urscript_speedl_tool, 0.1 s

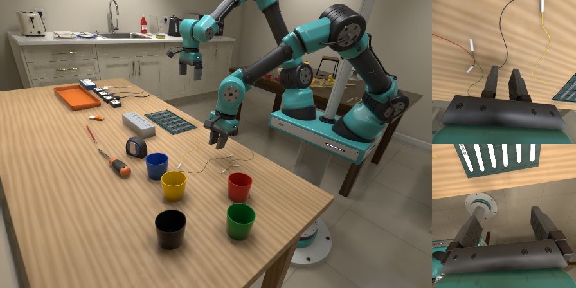R -96 281 1130, 0 100 0, -71 0 71, 94. L 40 415 744, -16 99 -5, -74 -9 66, 24. Camera 489, 4 49 87, 100 -9 0

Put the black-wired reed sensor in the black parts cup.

speedl(in_tool([0.000, 0.000, 0.000, 0.00, 0.00, 0.00]), a=5) # right
rq_move(0) # right
speedl(in_tool([-0.136, -0.031, 0.015, 0.18, -0.35, 0.54]), a=5) # left
rq_move(190) # left
